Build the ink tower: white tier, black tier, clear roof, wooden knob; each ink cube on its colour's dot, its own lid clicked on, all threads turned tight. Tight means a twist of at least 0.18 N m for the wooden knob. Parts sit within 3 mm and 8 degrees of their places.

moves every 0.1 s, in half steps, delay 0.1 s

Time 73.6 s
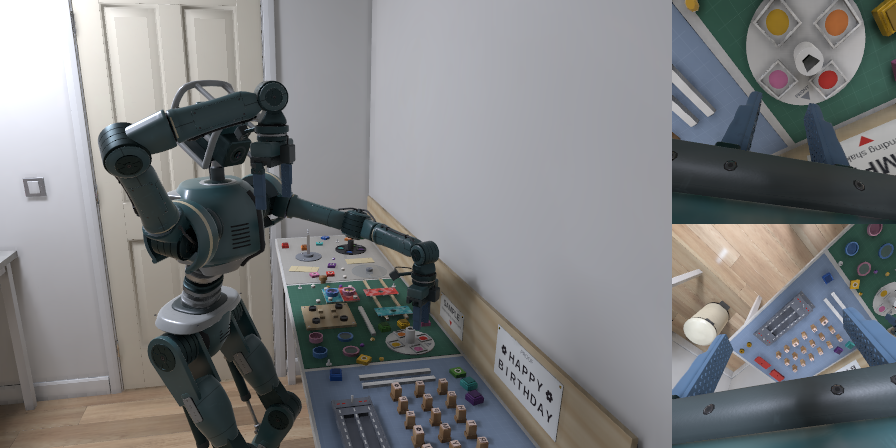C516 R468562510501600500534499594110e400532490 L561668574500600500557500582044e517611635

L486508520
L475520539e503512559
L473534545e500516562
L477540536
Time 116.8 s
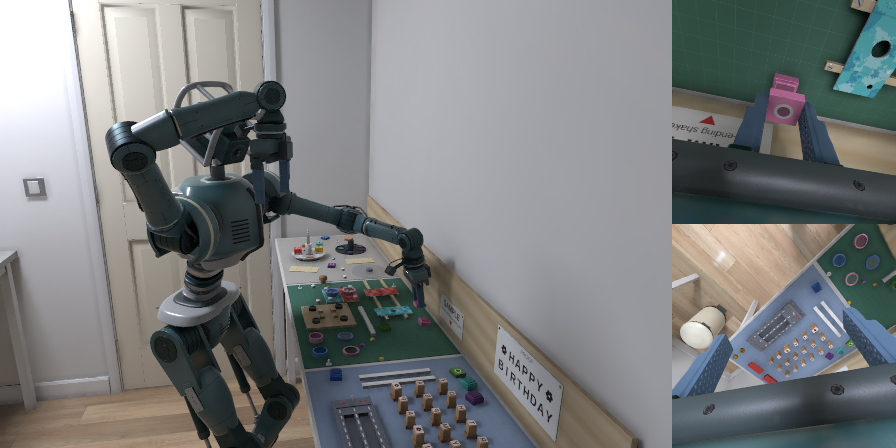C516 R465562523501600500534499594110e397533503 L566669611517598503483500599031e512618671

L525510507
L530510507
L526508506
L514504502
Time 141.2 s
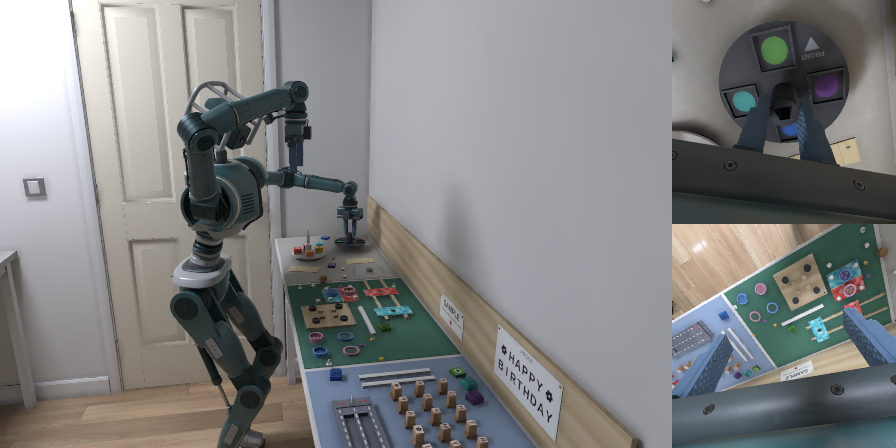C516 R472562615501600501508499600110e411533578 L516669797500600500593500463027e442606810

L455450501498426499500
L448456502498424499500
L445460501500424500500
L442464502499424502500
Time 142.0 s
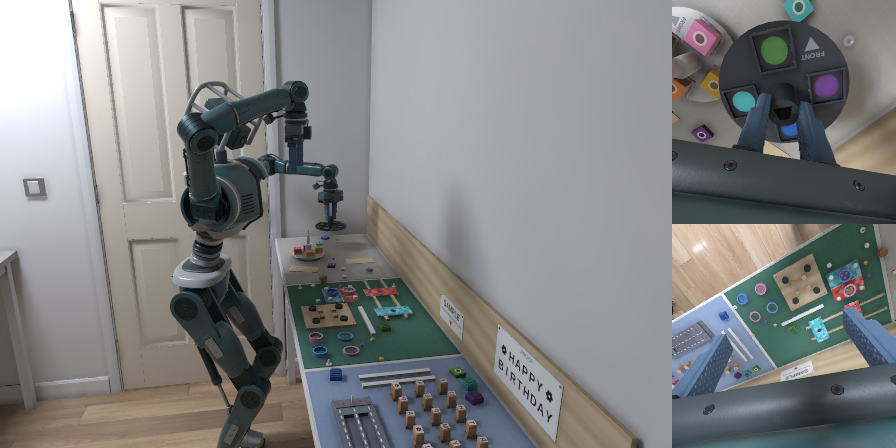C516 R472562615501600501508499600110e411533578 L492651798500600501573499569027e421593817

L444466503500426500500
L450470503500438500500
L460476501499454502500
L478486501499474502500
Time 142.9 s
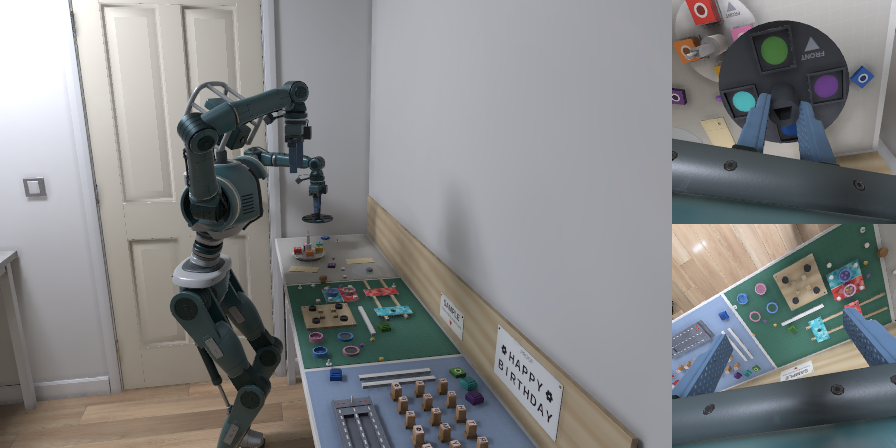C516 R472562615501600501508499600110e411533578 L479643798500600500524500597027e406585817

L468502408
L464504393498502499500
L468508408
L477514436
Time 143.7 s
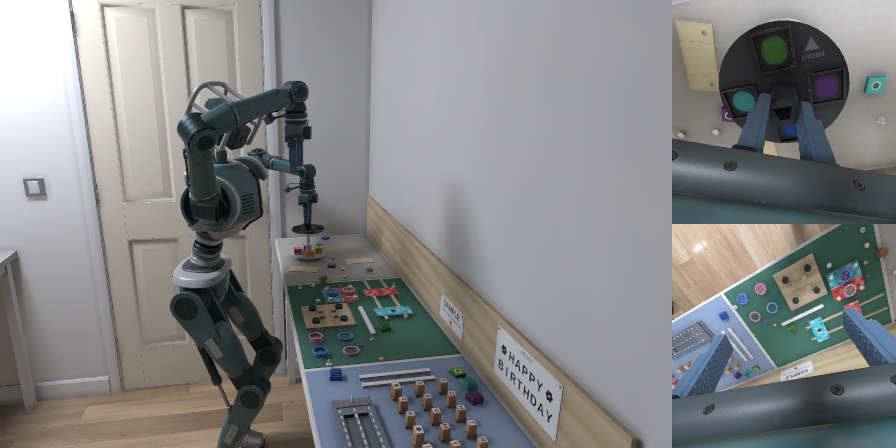C516 R471562615501600501508499600110e411533578 L470648771500600500525500597027e410587817

L499528502
L500524500
L500514500
hold
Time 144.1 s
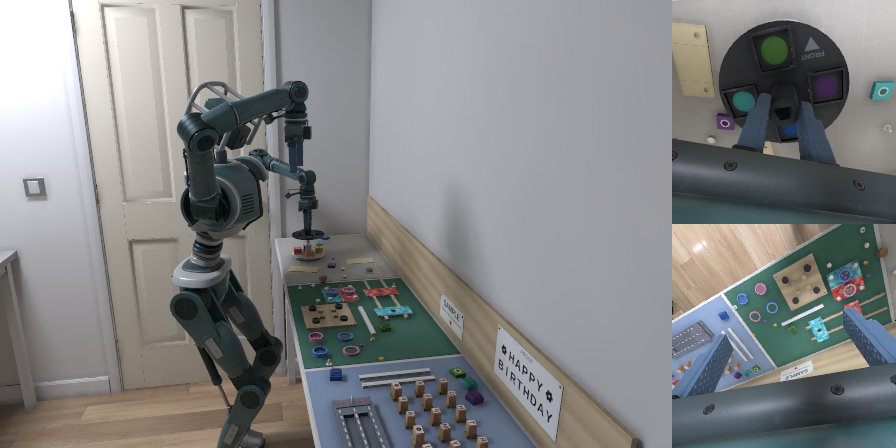C516 R471562615501600501508499600110e411533578 L470654772500600500525500597027e411587817

hold
hold
L500524500
L500546500
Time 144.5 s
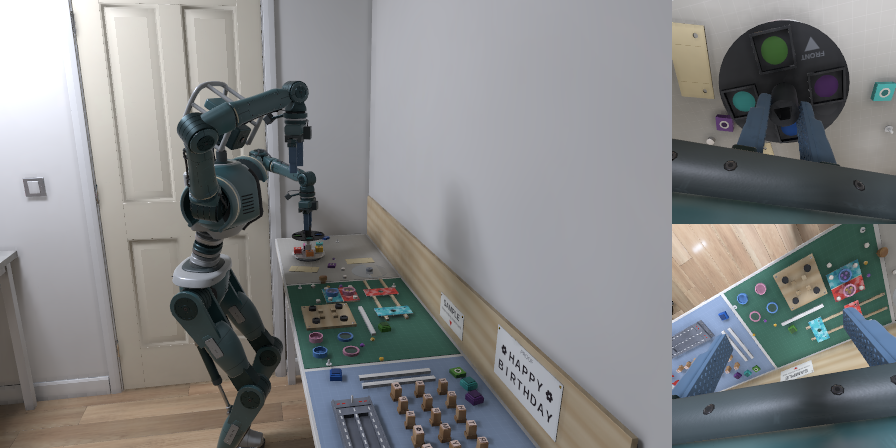C516 R471562615501600501508499600110e411533578 L470657772500600500525500597027e412587817

L500542500
L500528500
L498514499
hold
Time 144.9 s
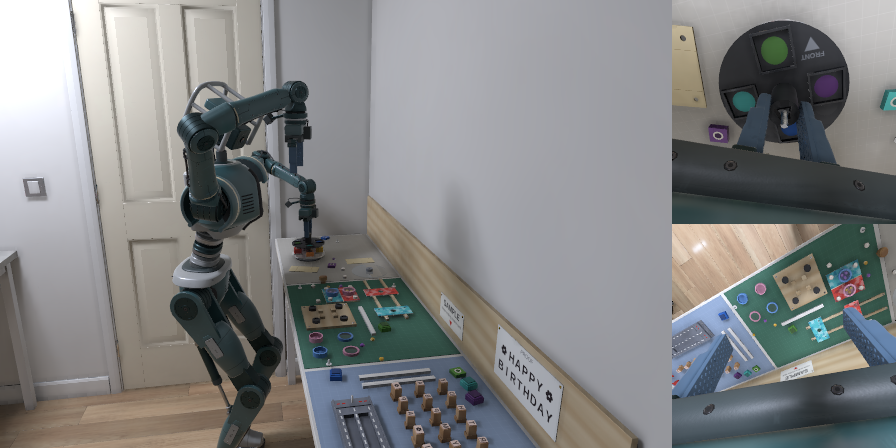C516 R471562615501600501508499600110e411533578 L470664772500600500525500597027e413589817

hold
L498500499500500500516
hold
hold
hold
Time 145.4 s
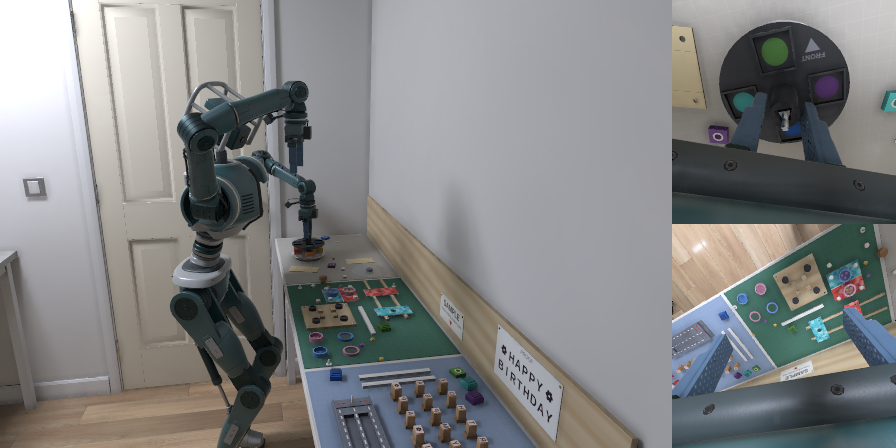C516 R471562615501600501508499600110e411533578 L469664771500600500525500597039e413588817

L502486501500498500500
L502462501500496500500
L505444509500486500500e481498502
L512434527500472500500e478494499
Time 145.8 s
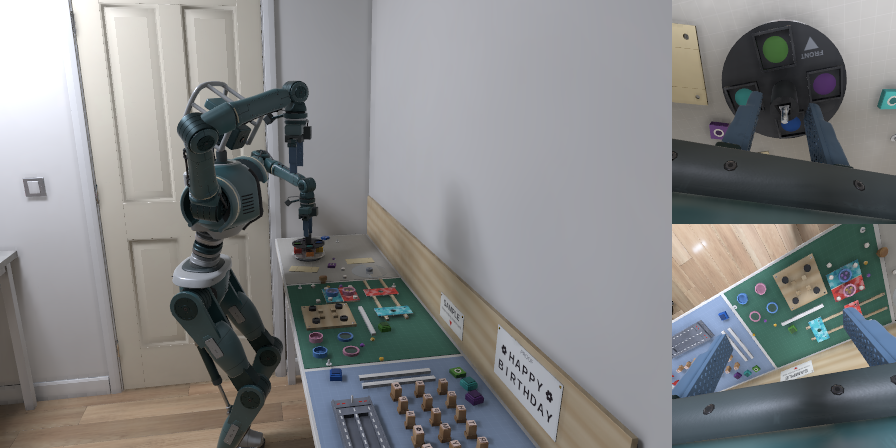C516 R472562615501600501508499600110e411533578 L470660772500600500524500597043e412588817

L521452554500462500500e478492499
L529492580499456502500e483490499
L534522597500450500500e489496499
L533538604502450501500e500500500
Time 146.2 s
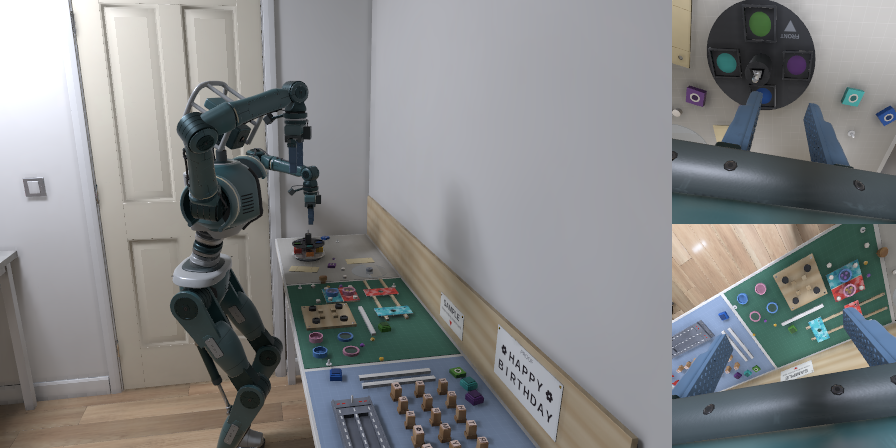C516 R471562615501600501508499600110e411533578 L474651782500600500497500600043e408586817

L531542605503450499500
L526544605501450498500
L526544605501450498500
L524544606502450501500
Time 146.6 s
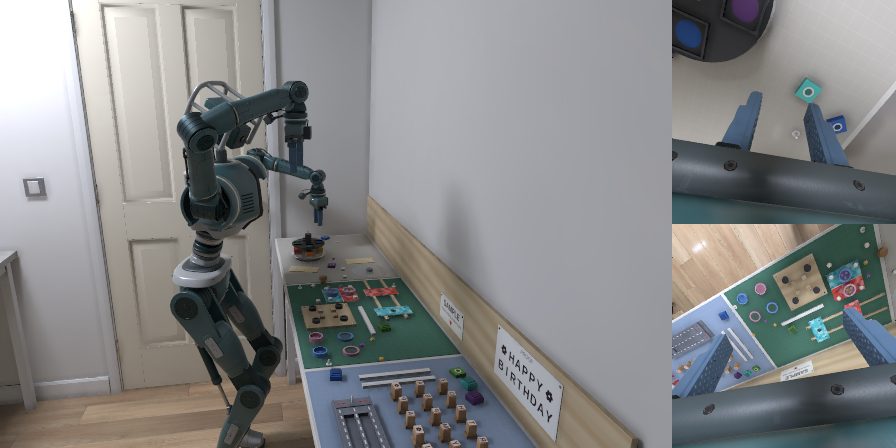C516 R472562615501600501508499600110e411533578 L480660805500600500460500592043e408586817

L522542605502450501500
L521542602501450498500
L517536587501458498500
L512528565503472499500
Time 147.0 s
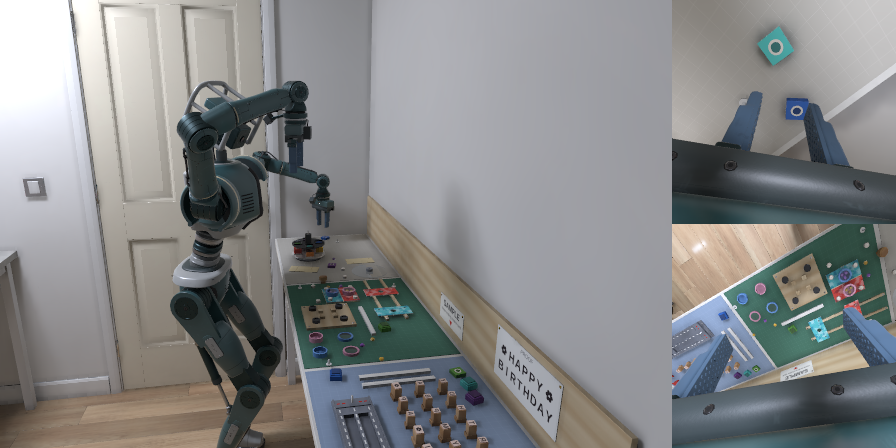C516 R471562615501600501508499600110e411533578 L486670830500600499426500567043e416591817

L508516539503484499500
L504506515
hold
hold
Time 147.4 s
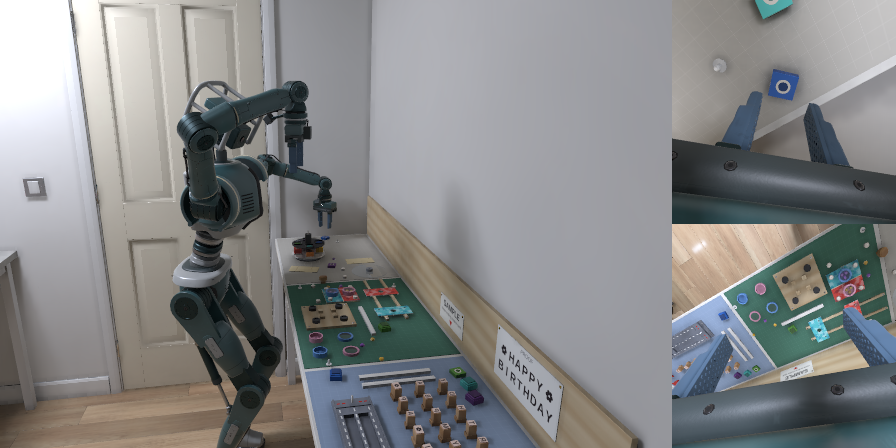C516 R471562615501600501508499600110e411533578 L487673837500600500419500559043e419593817

hold
L500522500
L500542500
L503554499
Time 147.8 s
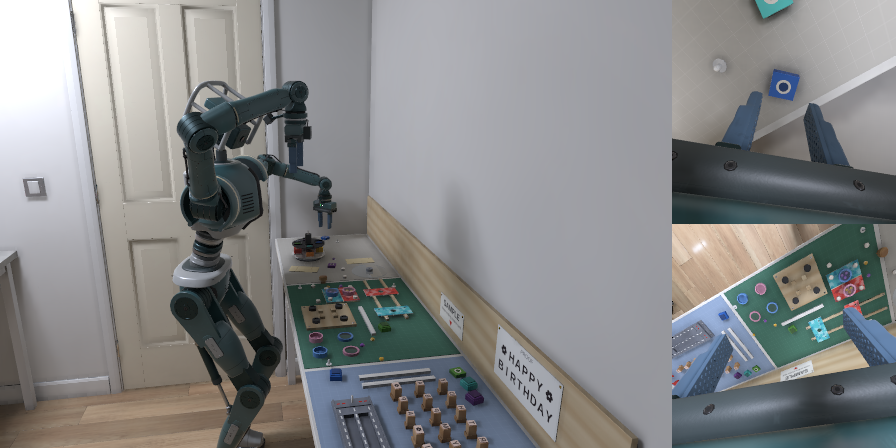C516 R471562615501600501508499600110e411533578 L487676837500600500419500559043e420594817

L500554500
L501544498500502500500
L500528500
L500514500
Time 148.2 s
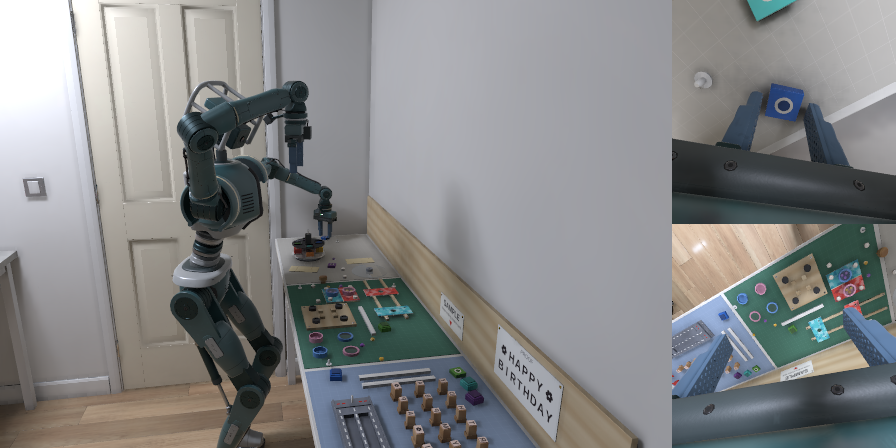C516 R471562615501600501508499600110e411533578 L488686837500600500420500560043e423597816

hold
hold
L500500500
L500500500500500500460
L500500500500500500460
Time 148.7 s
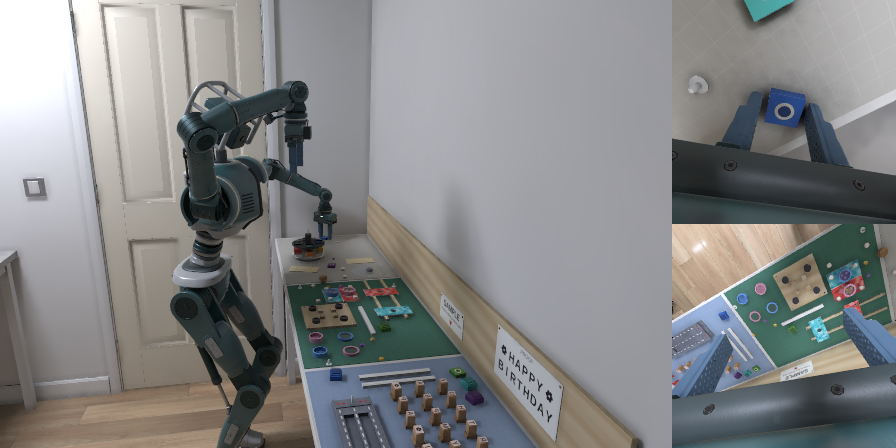C516 R471562615501600501508499600110e411533578 L487687837500600500420500560043e424598816

L500500500500500500461
hold
L500496500
L501474498
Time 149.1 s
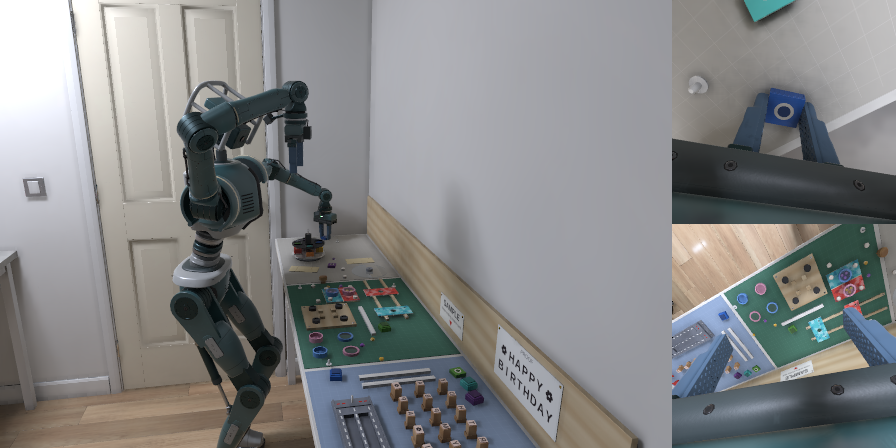C516 R471562615501600501508499600110e411533578 L487687837500600500420500560031e424598816

L502448490500502500500
L508434460500504500500
L518436427500506500500
L524458401499508502500
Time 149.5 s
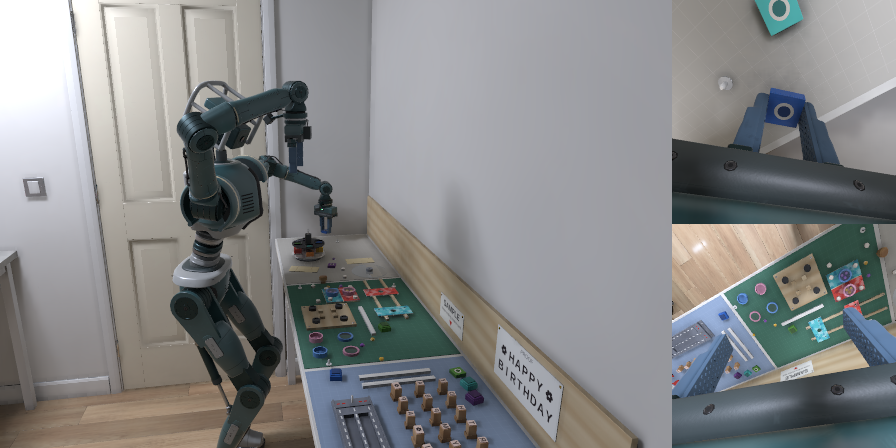C516 R471562615501600500508499600110e411533578 L489676831501600500421500561031e420594817

L525482388499508502500
L527496380497508501500
L527498380498508499500
L527500380498508499500
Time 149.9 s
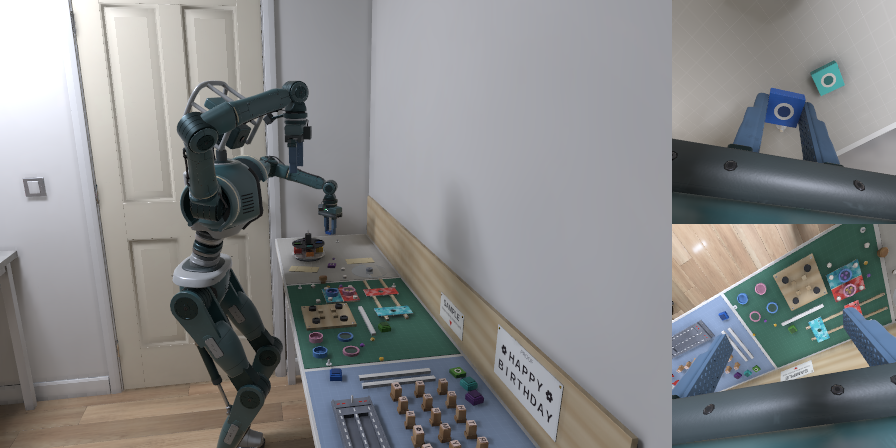C516 R471562615501600500508499600110e411533578 L494672807500600500425500566031e422595817

L527500380498506499500
L528500378500506500500
L527498380500508500500e566530476
L529498381497508501500e572530469
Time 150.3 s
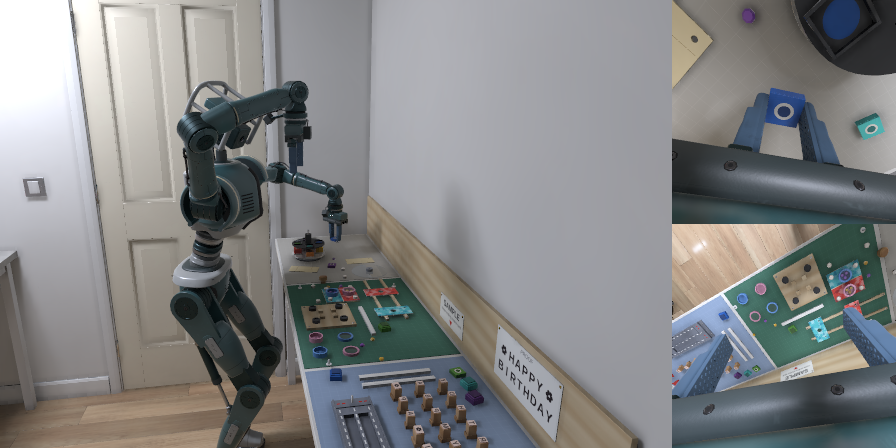C516 R471562615501600500508499600110e411533578 L500671781500600501429500570031e432601814

L529498381497508501500e575532462
L527500380498508499500e576530456
L526500382500508500500
L526500382500508500500
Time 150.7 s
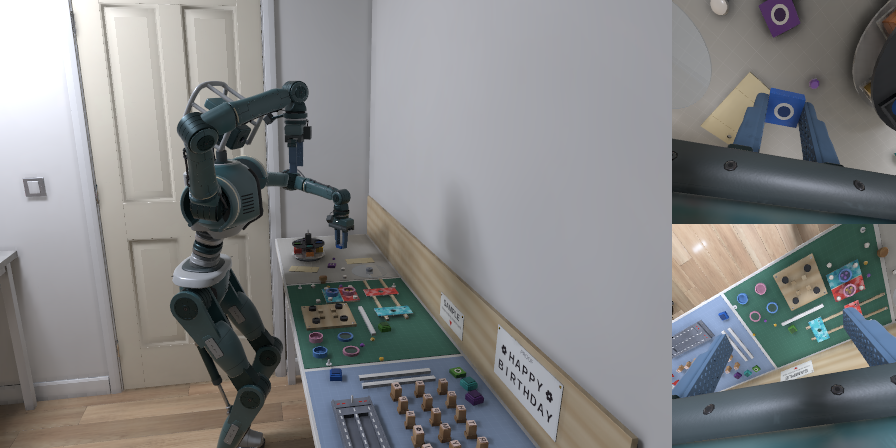C516 R471562615501600500508499600110e411533578 L507671751500600500434500575031e453610803

L527500380498508499500
L527498380498508499500
L526498382500508500500
L527500380500508500500
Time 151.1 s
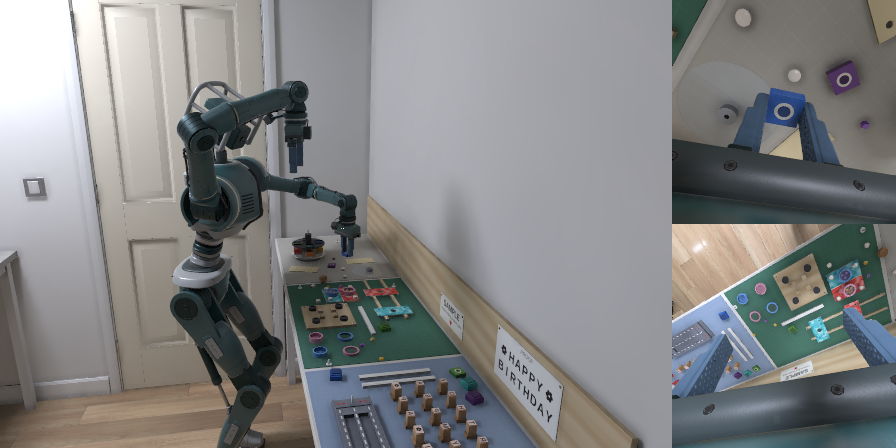C516 R471562615501600500508499600110e411533578 L513671729500600500438500578031e465614791

L527500380498506499500e560504404
L526500382500506500500e553498401
L526498382501508498500e543504394
L525498384498508499500e535502391
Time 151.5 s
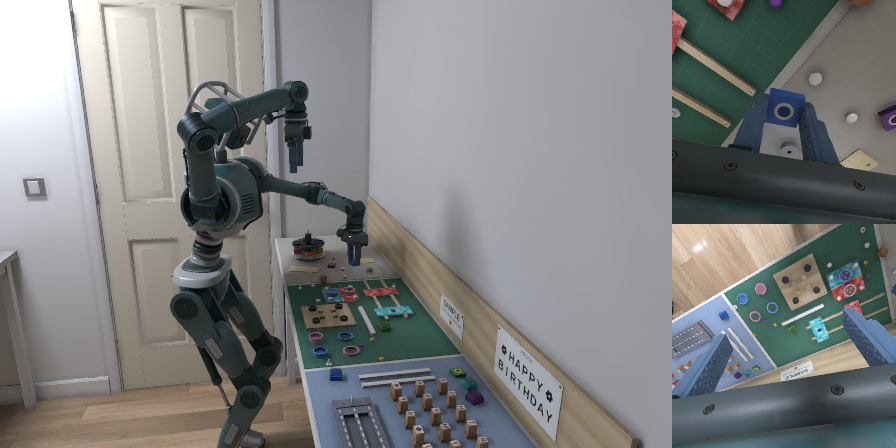C516 R471562615501600500508500600110e411533578 L519670699500600501443499582031e480617764

L525498388498508499500
L521498413
L513498440499504497500
L507500470
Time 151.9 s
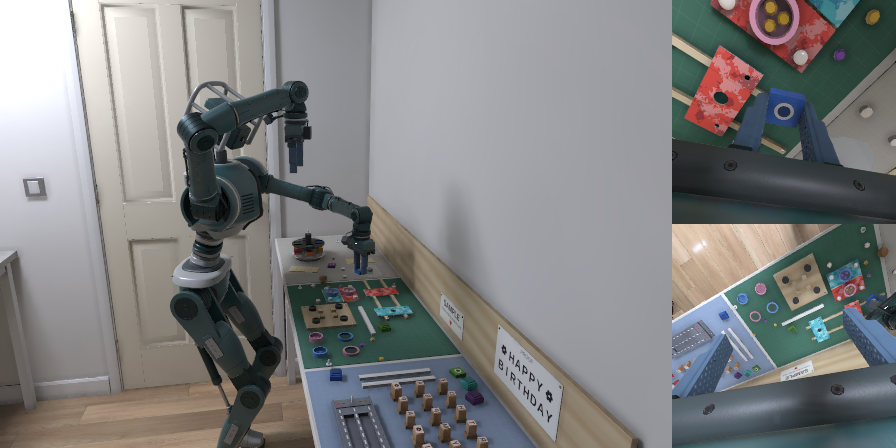C516 R472562615501600501508499600110e411533578 L523670681500600501446499584031e484616747

hold
hold
hold
L500500500
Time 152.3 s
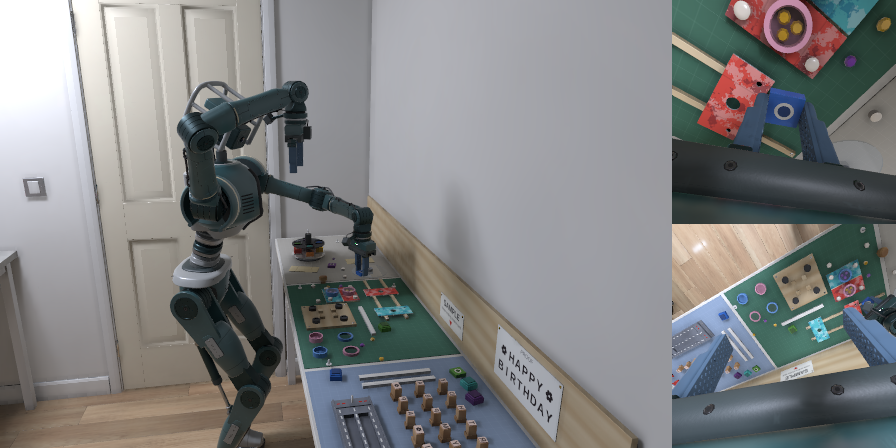C516 R471562615501600501508499600110e411533578 L524670679501600500446500584031e485616744

hold
B501498498
B502494494
B504489489
B505485485
B507481481
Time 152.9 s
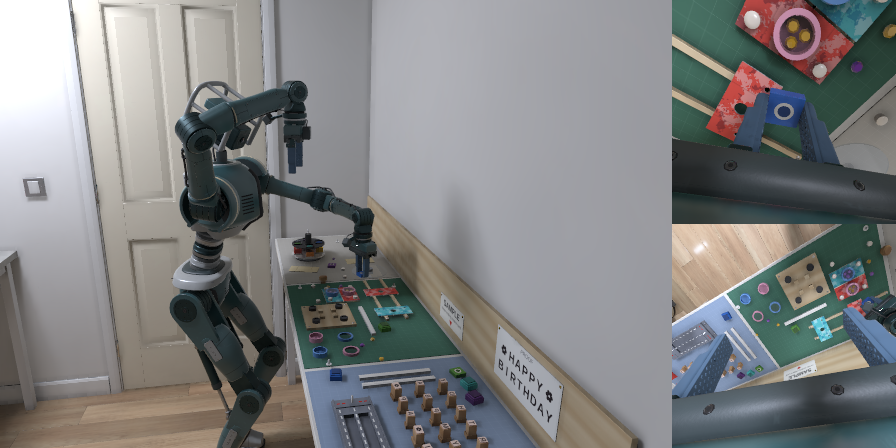C516 R471562610501600500510500599110e409533573 L525670673501600500448501586031e487616737

B508478477
B509475474
B510472471
B511468468
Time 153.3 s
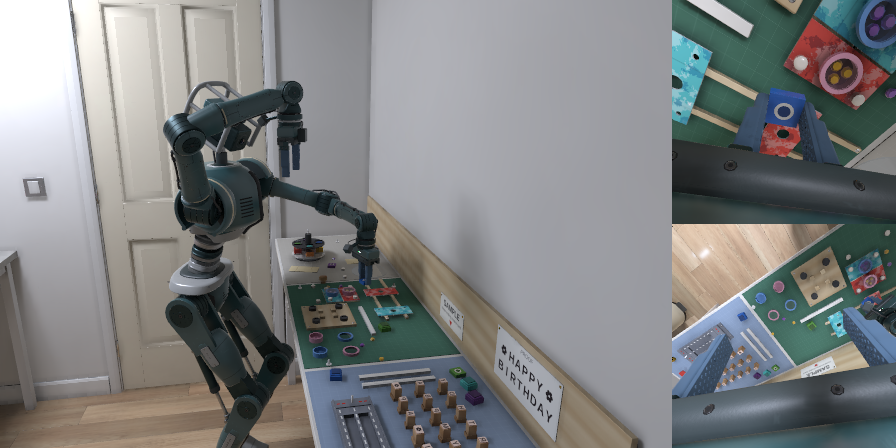C516 R468562594501600500517499599110e403533561 L526670653500600500455500589031e494616718

B512466465
B512464463
B512463462
B513462461
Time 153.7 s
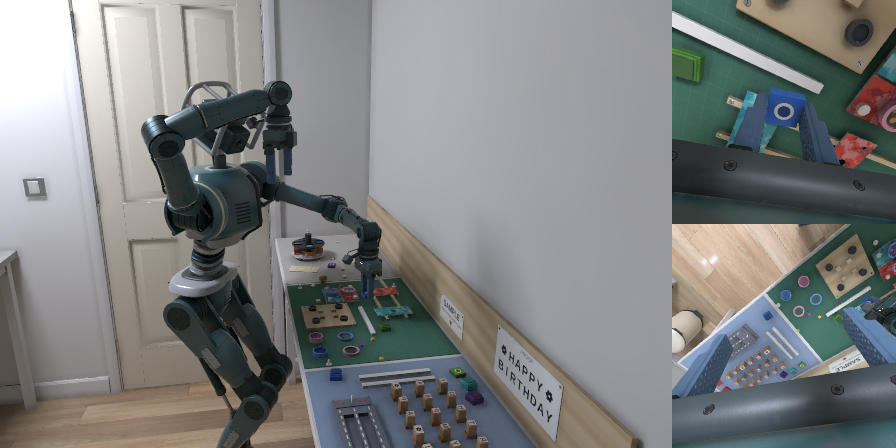C516 R463562574501600500526499596110e396533549 L526670627500600500463500593031e500616698

B513462461
B513462461
B513463461
B513464462
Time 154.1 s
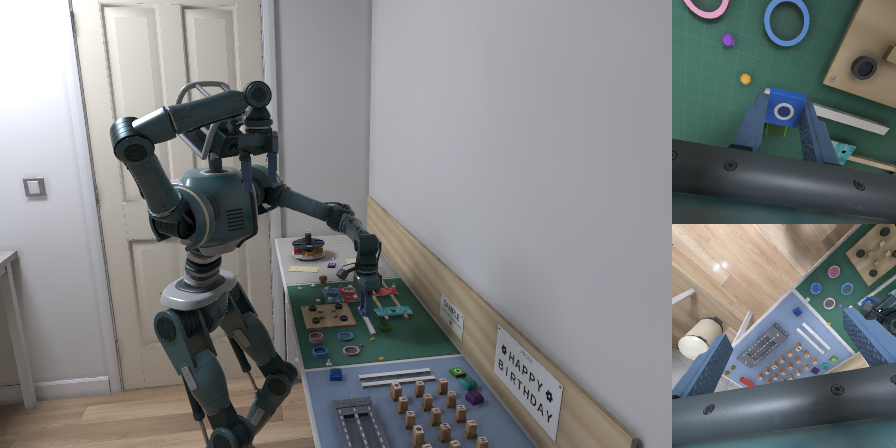C516 R452562546501600500539499592110e381533528 L522670590500600500476500597031e505616660

B512465464
B511467467
B510469469
B510472471
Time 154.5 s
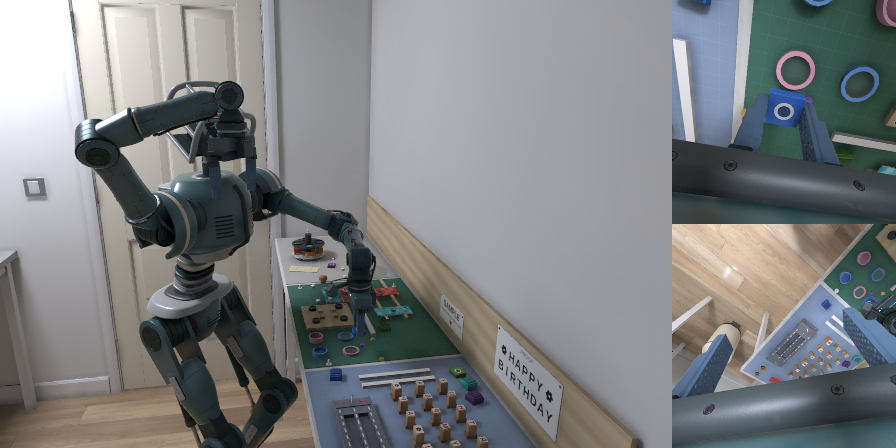C516 R440562525501600500549499587110e368533516 L514670562500600500487500599031e506616634

B509476475
B507480479
B506483482
B505487486
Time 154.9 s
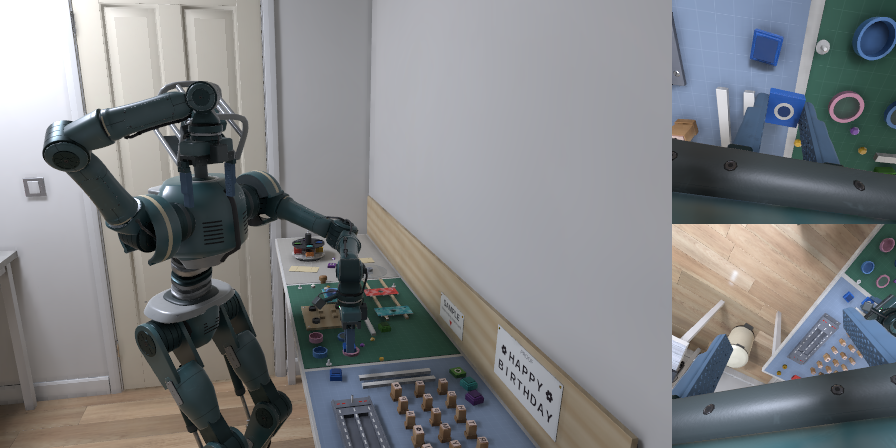C516 R431562512501600500555499584110e359533508 L508670543500600500494500600031e505616617

B503491491
B502495495
hold
hold
